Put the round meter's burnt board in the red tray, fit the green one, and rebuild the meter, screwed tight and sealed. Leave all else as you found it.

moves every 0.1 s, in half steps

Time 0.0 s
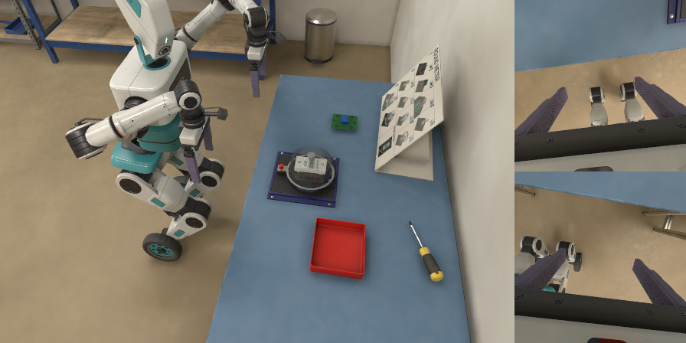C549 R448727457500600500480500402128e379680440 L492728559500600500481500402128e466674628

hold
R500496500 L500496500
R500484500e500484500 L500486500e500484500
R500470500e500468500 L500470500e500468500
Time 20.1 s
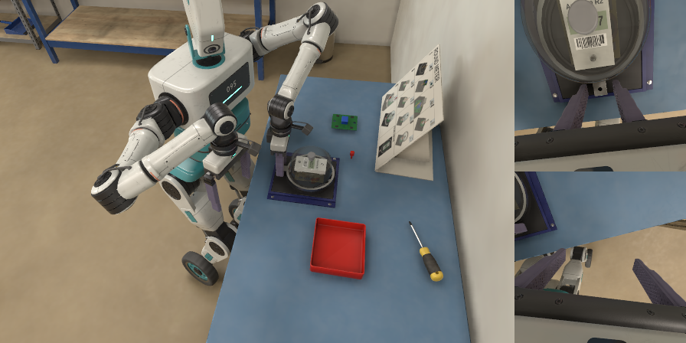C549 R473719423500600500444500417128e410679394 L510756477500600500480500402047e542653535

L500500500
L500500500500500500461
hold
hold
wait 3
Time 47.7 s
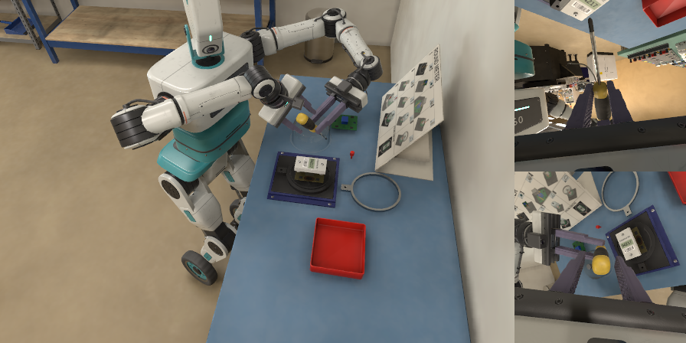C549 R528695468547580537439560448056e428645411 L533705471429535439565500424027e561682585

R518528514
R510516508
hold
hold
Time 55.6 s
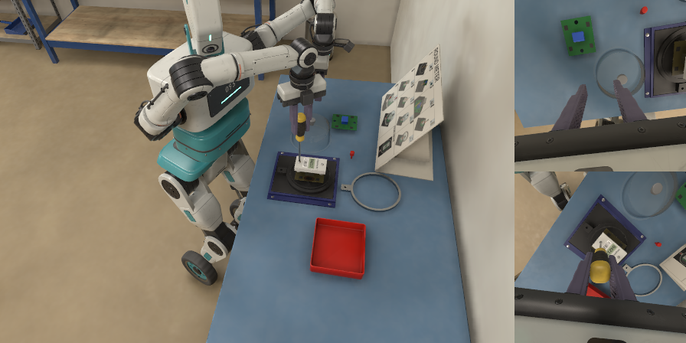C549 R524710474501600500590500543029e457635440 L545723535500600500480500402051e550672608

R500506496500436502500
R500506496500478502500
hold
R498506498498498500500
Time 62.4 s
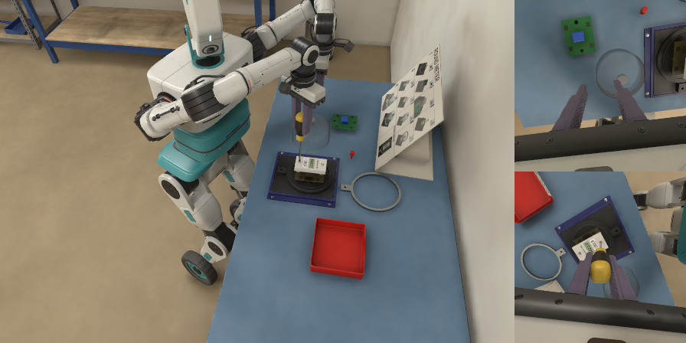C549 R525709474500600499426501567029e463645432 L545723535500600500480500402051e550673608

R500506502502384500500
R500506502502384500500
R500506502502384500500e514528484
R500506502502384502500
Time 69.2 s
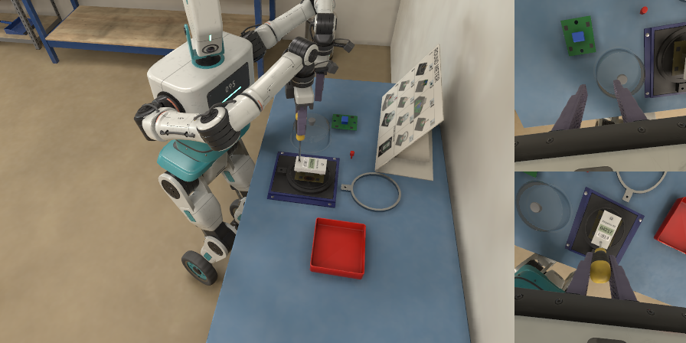C549 R524709475500600500507500400029e471661425 L545723535500600500480500402051e550672608

hold
R500498502500506502500e494488504
R500492502500520502500e488472508
R500490502502558500500e484464508
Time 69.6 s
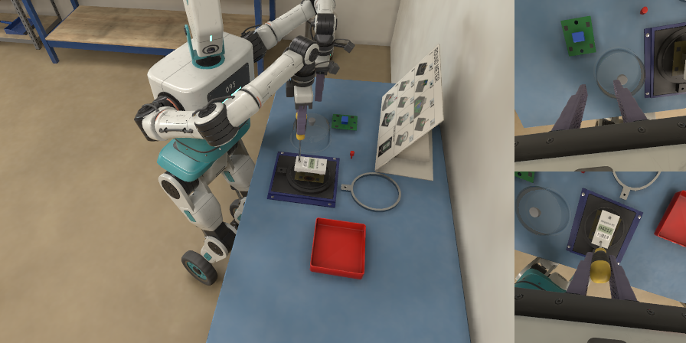C549 R524708475500600500494500400029e469658427 L545723535500600500480500402051e550672608

R500494500502594500500e484468508
R502498498500610500500
R502500500500612500500
R502500500500612500500e486472510
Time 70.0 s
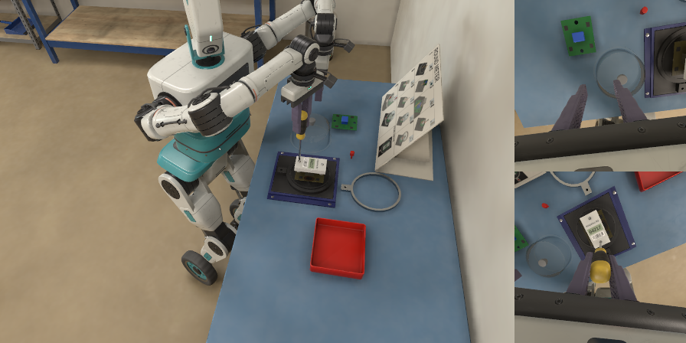C549 R525708475500600500422500437029e467652428 L545723535500600500480500402051e550673608

R502498500500612500500
R502498500500612500500
R500500500500612500500
R502500498500612498500
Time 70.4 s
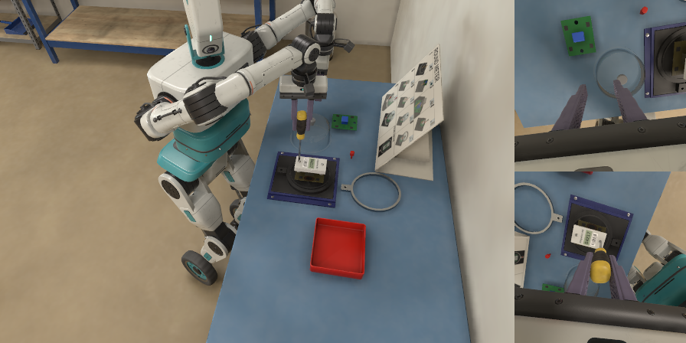C549 R525708475499600500402500518029e464646431 L545723535500600500480500402051e550672608

R502498498500612498500
R500498498502612500500
R500500498502612500500
R498500498500612500500e484468522
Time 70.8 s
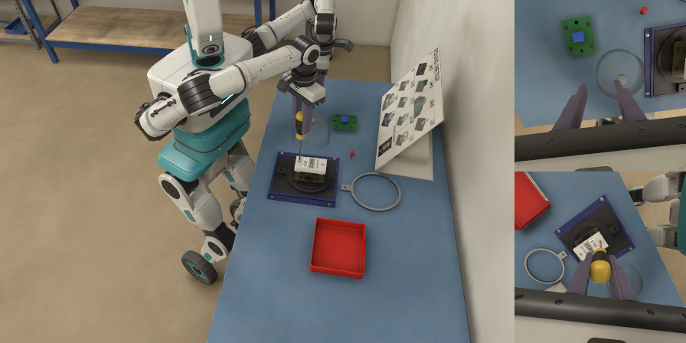C549 R525708474500600501450499586029e461642434 L545723535500600500480500402051e550672608

R498500500498612500500
R500498500500612500500
R500500500500612500500e482472530
R498500498500612500500
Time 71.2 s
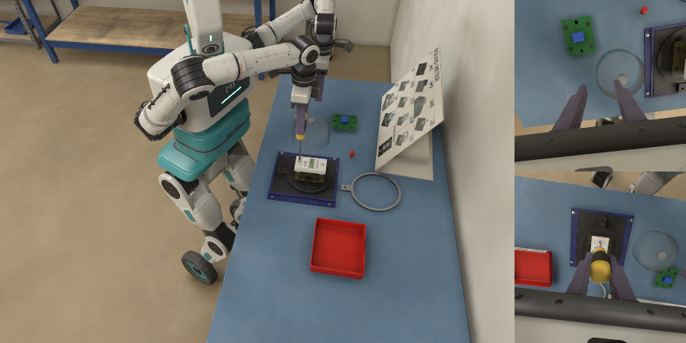C549 R525708474500600500533500594029e458635440 L545723535500600500480500402051e550672608

R498500500500612500500
R498498500500612500500
R498500500500612500500
R498500500500612500500e492486526
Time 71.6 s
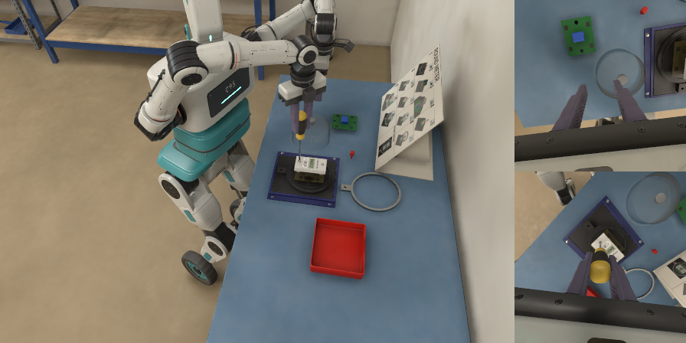C549 R524708474500600500593500537029e454629448 L545723535500600500480500402051e550672608

R498500500500604500500e498496510
R500506500500566500500e504504496
R500512500500514500500
R500510500500454502500
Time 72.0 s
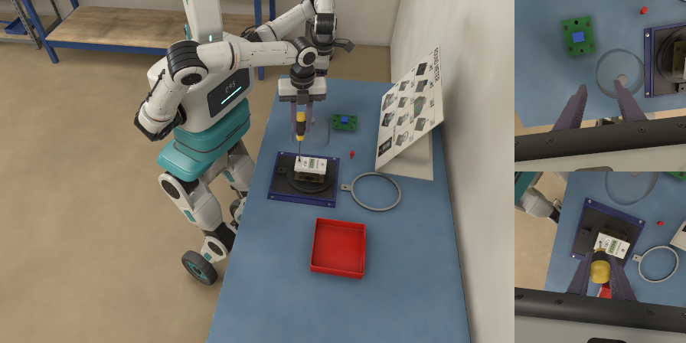C549 R524709474500600500600500505029e454629448 L545723535500600500480500402051e550672608

R500506500500408500500
R500506498500388500500
R502506498500384502500
R502506500500384502500
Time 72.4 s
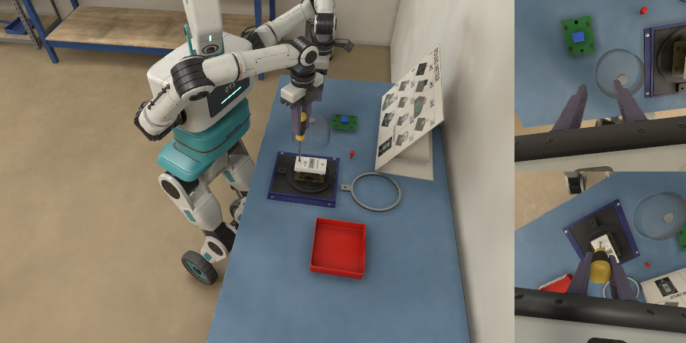C549 R525709474500600499564501577029e458635440 L545723535500600500480500402051e550672608

R502506500502384500500
R502506500502384500500e514530470
R502506500502382500500
R502506500500382500500
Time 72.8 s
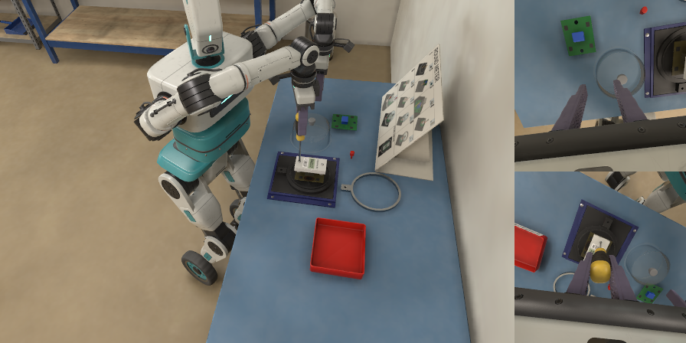C549 R525709474500600499482501598029e461642434 L545723535500600500480500402051e550672608

R502506502500384500500
R502506500502384500500e510522486
R500506500502384500500
R500506502500384500500
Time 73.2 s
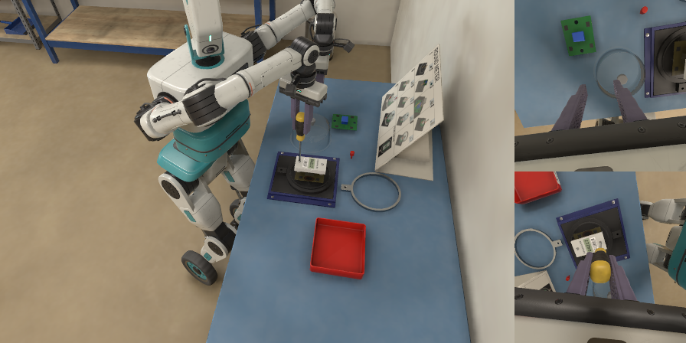C549 R525709474500600499413501550029e464647431 L545723535500600500480500402051e550673608

R500506502500382500500
R500506502502382500500e514528486
R500506500502384500500
R500506502500384500500
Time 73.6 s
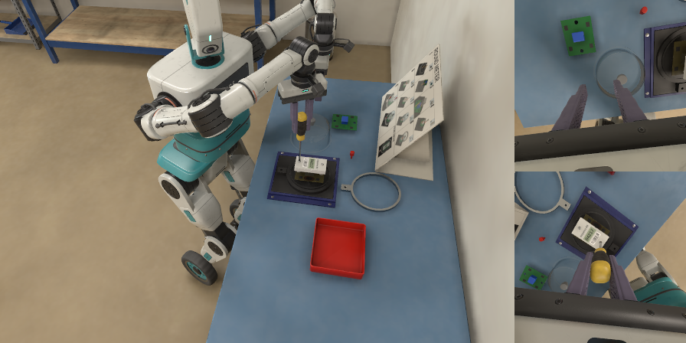C549 R525709475500600500406500465029e467653428 L545723535500600500480500402051e550672608

R500506502500384500500
R500506500500384500500e512526492
R500506500502384500500
R500506500500382500500e508522492
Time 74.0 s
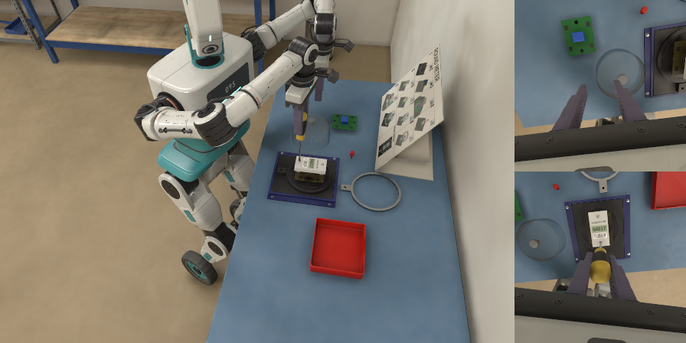C549 R524709475500600500467500406029e469658426 L545723535500600500480500402051e550672608

R500506500500390500500e502504498
R500506500500432502500
R500506500502476500500
hold
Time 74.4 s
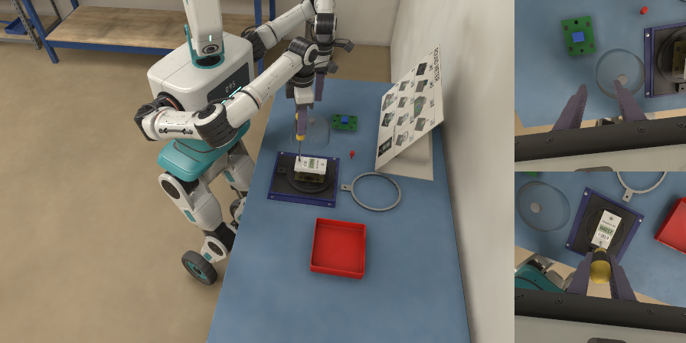C549 R524709474500600500507500400029e469659426 L545723535500600500480500402051e550672608

hold
R500498502500506502500
R502492502500520502500
R500490502502556500500e492478506
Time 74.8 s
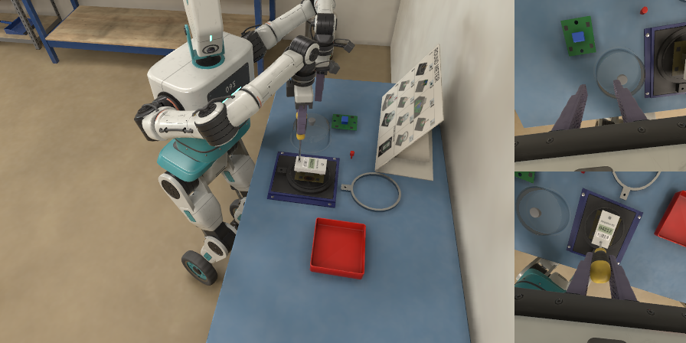C549 R524708475500600500494500400029e470658427 L545723535500600500480500402051e550672608

R500494500502594500500e486472506
R502498500500610500500
R502500500500612500500
R502500500500612500500
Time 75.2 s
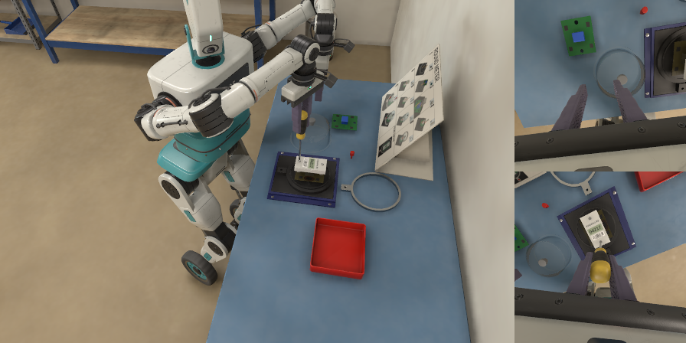C549 R525708475500600500422500437029e467653428 L545723535500600500480500402051e550672608

R500500500500612500500e484470510
R500498500500612500500
R502498500500612498500
R502500498500612498500
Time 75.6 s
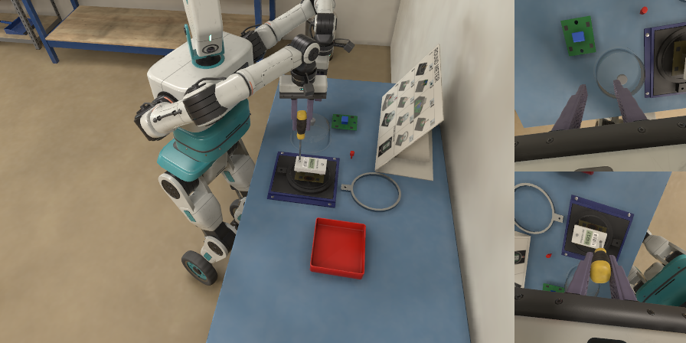C549 R525708475500600500402500518029e464647431 L545723535500600500480500402051e550672608

R500500498502612500500e484470518
R500498498502612500500
R500498500500612500500
R500500500500612500500
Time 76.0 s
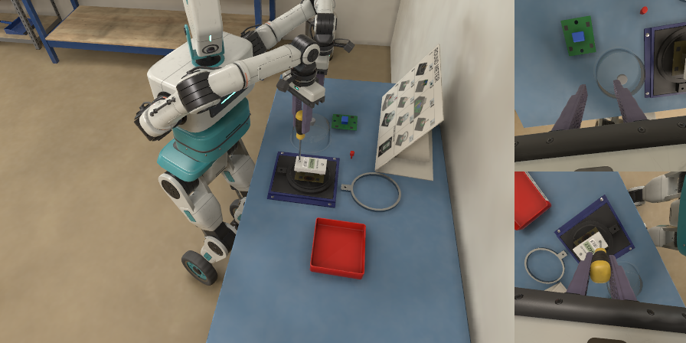C549 R525708474500600500449500586029e461641435 L545723535500600500480500402051e550672608

R500500498500612500500e484470528
R498500498500612500500
R498498500500612500500
R498500500500612500500
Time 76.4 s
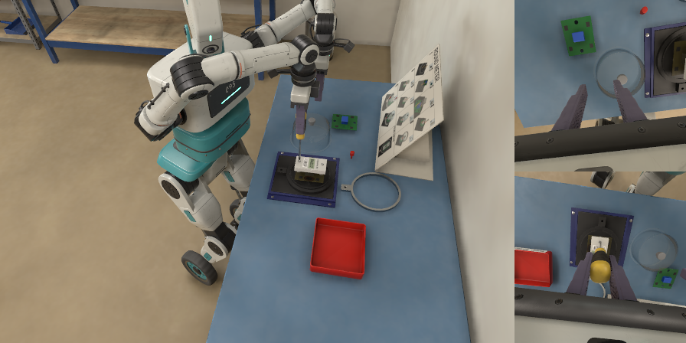C549 R525708474500600500533500595029e457635441 L545723535500600500480500402051e550672608

R498500500500612500500e484470540
R498498500500612500500
R498498500500612500500e490482532
R500500500500612500500e496492516
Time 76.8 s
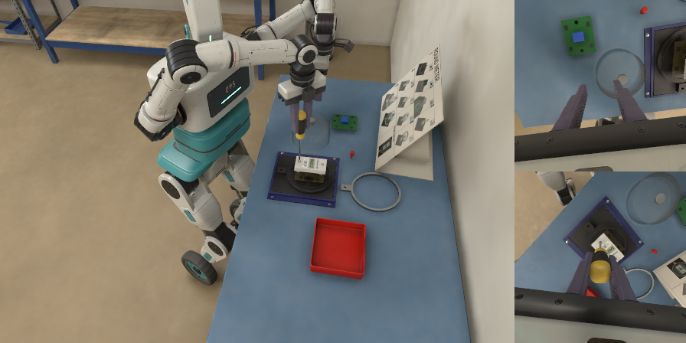C549 R524708474500600500593500537029e454629448 L545723535500600500480500402051e550672608

R500502500500604500500e500496510
R498508500500566502500
R498512500500514502500
R500508500500454500500
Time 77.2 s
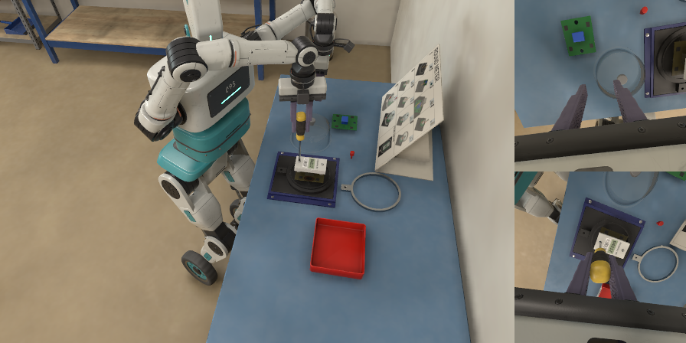C549 R524709474500600500600500505029e454629450 L545723535500600500480500402051e550672608

R500506500500408500500
R502506498500388502500
R502506498502384502500
R502506498502384500500
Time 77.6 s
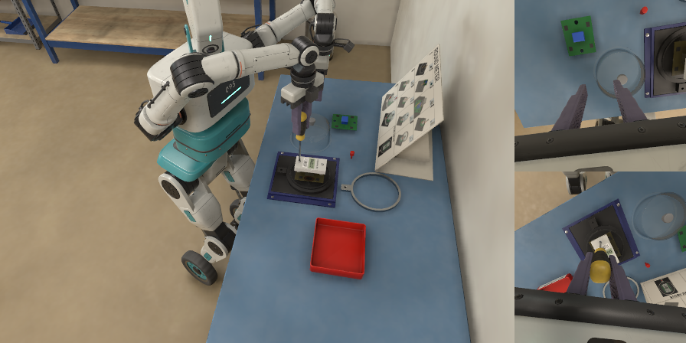C549 R525709474500600499564500577029e457634442 L545723535500600500480500402051e550672608

R500506500502384500500e514528466
R502506500500384500500
R502506502500384500500
R502506500502382500500
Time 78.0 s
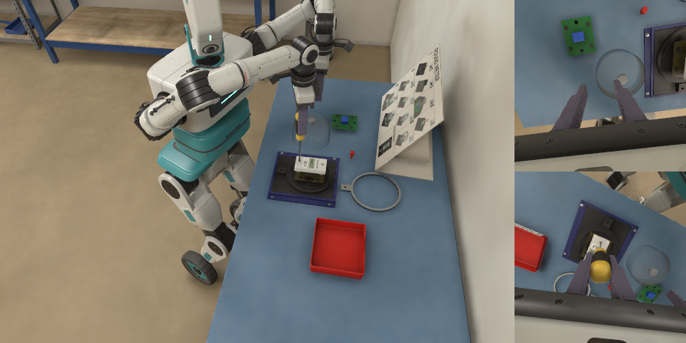C549 R525709474500600499482501598029e461640435 L545723535500600500480500402051e550672608

R502506500502382500500e516532476
R502506500502384500500
R502506502500384500500e512522486
R500506502500384500500
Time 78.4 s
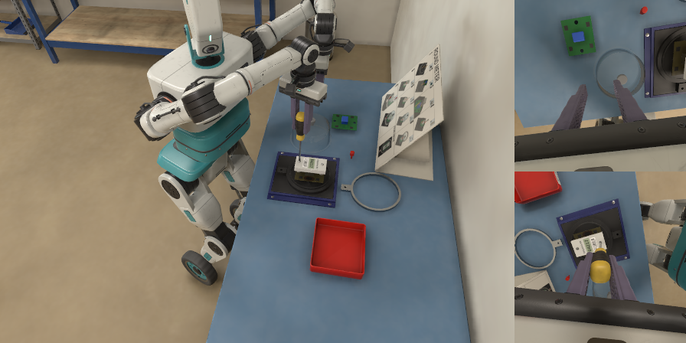C549 R525709475500600499413501549029e463646431 L545723535500600500480500402051e550672608

R500506502502384500500
R500506500502384502500e512530484
R500506500502384502500
R500506502500382500500
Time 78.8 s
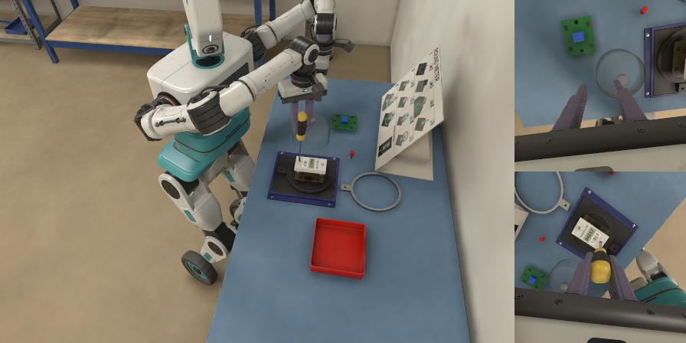C549 R525709475500600499406500465029e466651429 L545723535500600500480500402051e550672608

R500506502500382500500
R500506500502384502500e512528490
R500506500502384502500
R498506500502384500500
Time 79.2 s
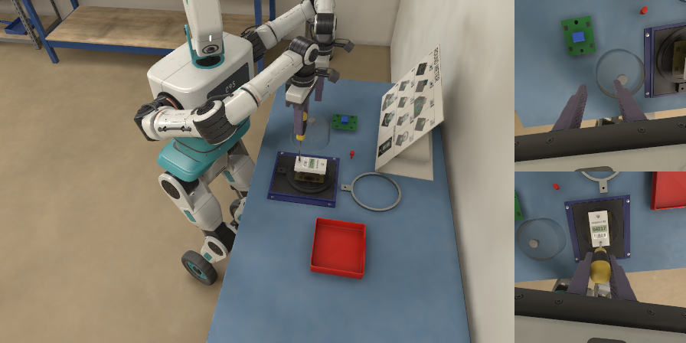C549 R524709475500600499467500406029e469657427 L545723535500600500480500402051e550672608

R498506500500392500500
R500506500502432502500
R502506500502474502500
hold
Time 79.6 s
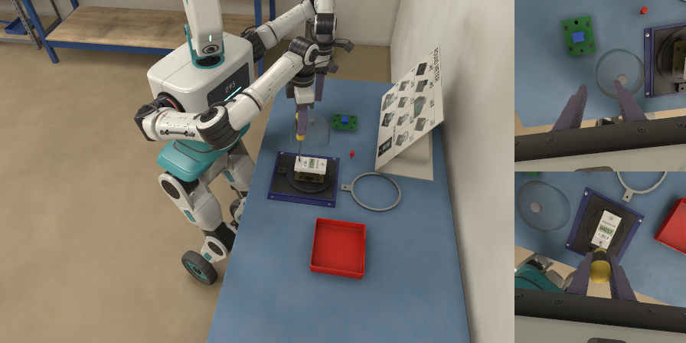C549 R524709475500600500507500400029e470661426 L545723535500600500480500402051e550672608

hold
R500498500502508500500
R500492500502522500500
R500490502502558500500e492478506
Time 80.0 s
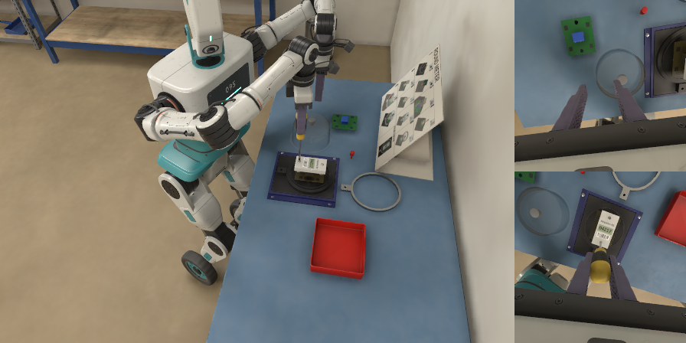C549 R524708475500600500494500400029e470660426 L545723535500600500480500402051e550672608

R502494502500592500500e490472508
R502498500500608500500
R502500500500612500500
R500500498500612500500e486474508
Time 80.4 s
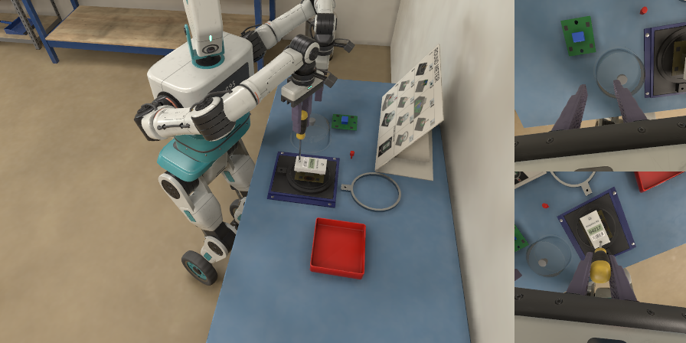C549 R525708475500600500422500437029e468655427 L545723535500600500480500402051e550672608

R502500500502612500500
R502498500502612500500
R502498498500612500500e486470512
R500500500500612500500
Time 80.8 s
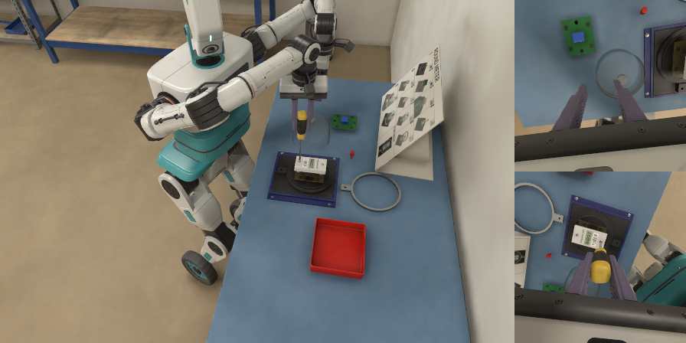C549 R525708474500600500402500518029e465649430 L545723535500600500480500402051e550672608

R500500500500614500500
R500500498500614500500
R500498498500612500500e482470518
R498498498500612500500
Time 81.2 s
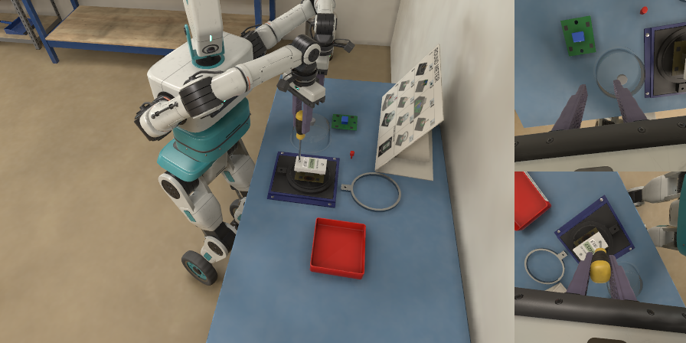C549 R525708474500600500450500586029e462643433 L545723535500600500480500402051e550672608

R500498498500612498500
R500500500500612500500e482470526
R498500500500612500500
R498500500500612500500
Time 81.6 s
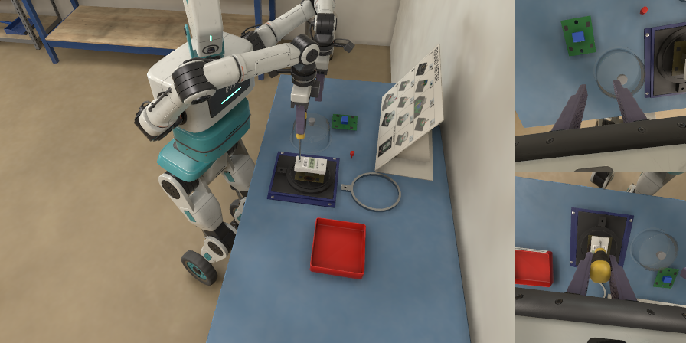C549 R525708474500600500533500594029e458636439 L545723535500600500480500402051e550672608

R498500500500612500500
R500500500500612500500e486472538
R498498500500612500500
R498498500500612500500
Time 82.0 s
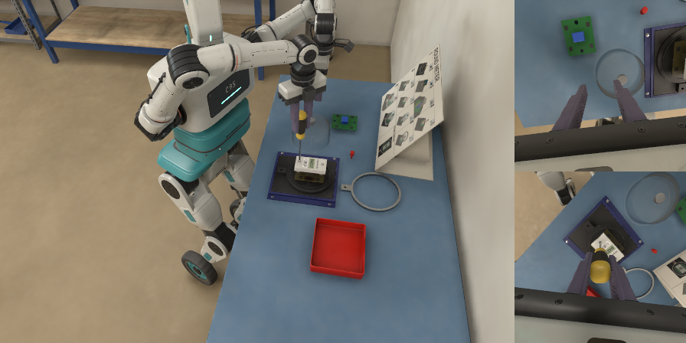C549 R524707474500600500593500536029e455631446 L545723535500600500480500402051e550672608

R498500500500604500500e494488524
R500508500500564502500
R500514500500514502500
R500510500500454500500
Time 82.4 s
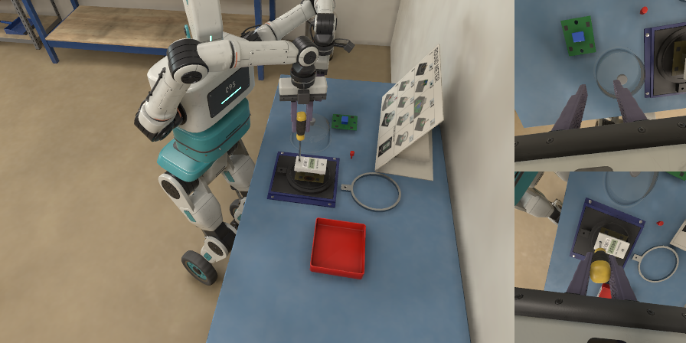C549 R524709474500600500600500505029e455629449 L545723535500600500480500402051e550673608

R500506500500408500500
R502506498500388500500
R502506498502384502500
R502506498502384500500
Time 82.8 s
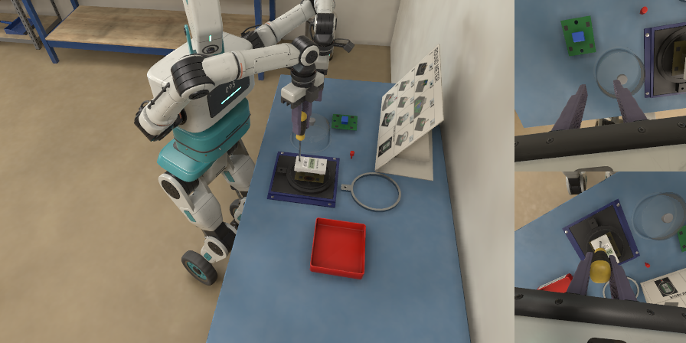C549 R525709474500600499564501577029e458635441 L545723535500600500480500402051e550673608

R502506500500384500500e514528466
R502506500500382500500
R502506500502382500500
R502506500502384500500e514530474
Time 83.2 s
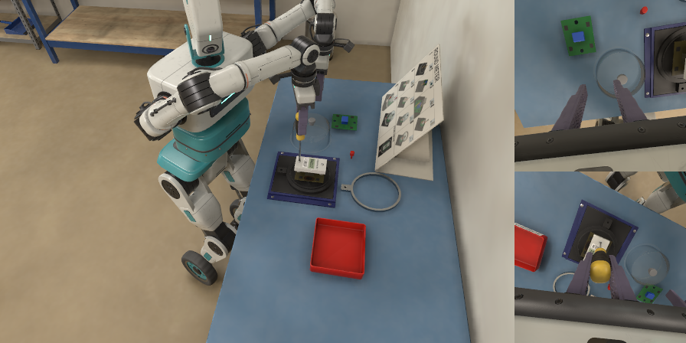C549 R525709474500600499482501598029e461641435 L545723535500600500480500402051e550672608

R502506500502384500500
R502506502500384500500e510524482
R502506502502384500500
R502506500502384500500e510526482
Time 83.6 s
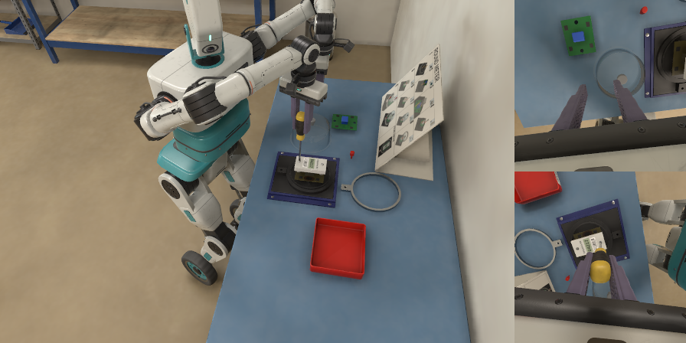C549 R525709475500600499413500549029e464646431 L545723535500600500480500402051e550672608

R500506500502384500500
R500506502502382500500
R500506502502382500500
R500506500502384500500e512528488
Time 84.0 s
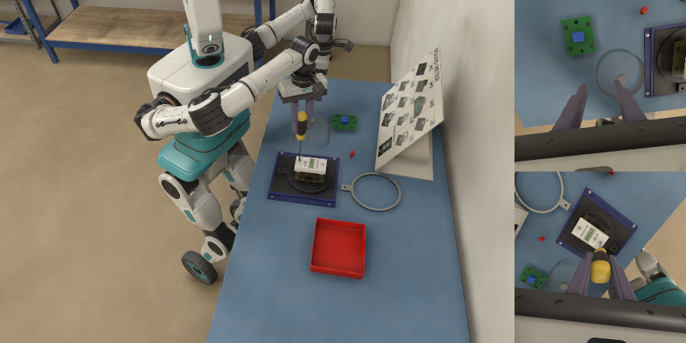C549 R525709475500600499407500464029e467652428 L545723535500600500480500402051e550672608

R500506500502384500500
R500506502502384500500
R500506502500384500500
R500506500500384500500
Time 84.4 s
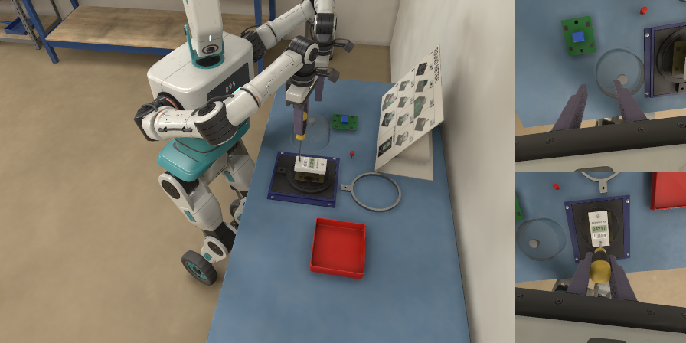C549 R524709475500600499467499406029e469658427 L545723535500600500480500402051e550672608

R500506500502392500500e508522492
R500506500502432500500
R500506500502474500500
hold
